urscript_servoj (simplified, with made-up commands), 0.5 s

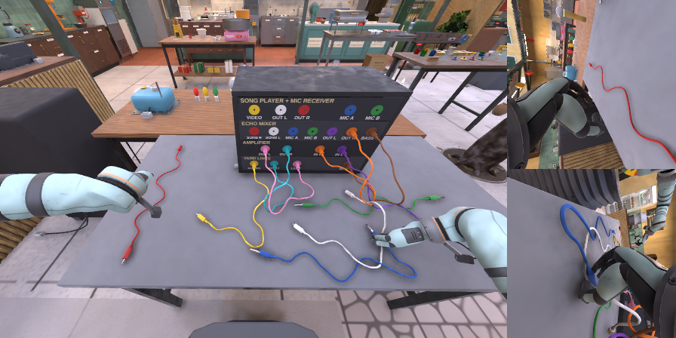R joints 1 54 14 103 132 -102 -77, 387 -379 3, 41 16 -90, -25 97 6, 9, tips 14 24 91, 14 54 92, 5 37 62. L joints 86 85 -87 134 68 -102 99, 475 330 117, 6 52 -85, -100 4 -5, 13, tips 14 -21 91, 14 -58 92, 6 -37 62. Torso joints 198. Base. Head 0 35. Camera 175 -1 520, 70 0 -71, 0 -100 0
right: servoj([0.0094, 0.9415, 0.2448, 1.8005, 2.2982, -1.7720, -1.3509])
right: rq_move(226)
right: set_thumb([0.014, 0.024, 0.091])
right: set_index([0.014, 0.054, 0.092])
right: set_middle([0.005, 0.037, 0.062])
left: servoj([1.5054, 1.4787, -1.5231, 2.3363, 1.1869, -1.7759, 1.7240])
left: rq_move(213)
left: set_thumb([0.014, -0.021, 0.091])
left: set_index([0.014, -0.058, 0.092])
left: set_middle([0.006, -0.037, 0.062])
set_torso([0.198])
set_base([0.000, 0.000, 0.0000])
set_head([0.0000, 0.6092])

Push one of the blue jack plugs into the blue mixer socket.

right: rq_move(240)
right: set_thumb([0.014, 0.028, 0.090])
right: set_index([0.015, 0.053, 0.092])
left: rq_move(212)
left: set_thumb([0.014, -0.022, 0.090])
left: set_middle([0.006, -0.037, 0.063])
set_base([0.000, 0.000, 0.0001])
set_head([-0.0021, 0.6084])
